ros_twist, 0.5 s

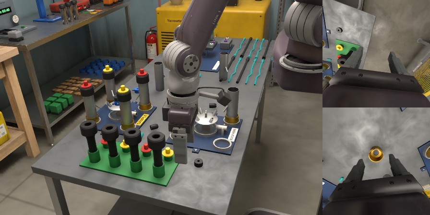R 532 -197 86, -1 0 -100, 48 88 0, 72. L 305 471 230, 0 0 -100, -11 99 0, 74. Base. Camera 102 1049 681, 36 -80 -48, -92 -38 -6

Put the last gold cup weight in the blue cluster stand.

right_twist: {linear: {x: 0.002, y: -0.003, z: -0.006}, angular: {x: 0.01, y: 0.01, z: -0.01}}
right_gripper: {position: 0.072}
left_twist: {linear: {x: -0.001, y: 0.000, z: 0.000}, angular: {x: 0.00, y: 0.00, z: 0.00}}
left_gripper: {position: 0.074}
cmd_vel: {linear: {x: 0.000, y: 0.000}, angular: {z: 0.000}}
